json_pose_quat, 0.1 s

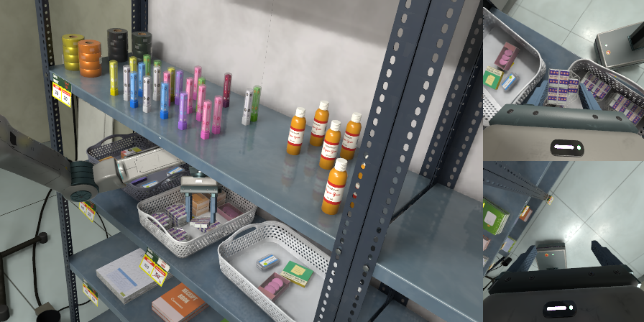R 725 -239 124, 0 0 -100, 0 -100 0, 110. L 637 394 109, 6 -53 -85, -94 25 -22, 60. Camera 621 -659 908, 9 86 -49, 99 -4 11
{"right": {"position": [0.725, -0.239, 0.124], "rotation": [0.001, 1.000, 0.000, 0.000], "gripper": 0.110}, "left": {"position": [0.637, 0.394, 0.109], "rotation": [0.137, 0.565, -0.778, 0.240], "gripper": 0.060}}

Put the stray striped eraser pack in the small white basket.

{"left": {"position": [0.613, 0.431, 0.095], "rotation": [0.109, 0.689, -0.697, 0.166], "gripper": 0.057}}
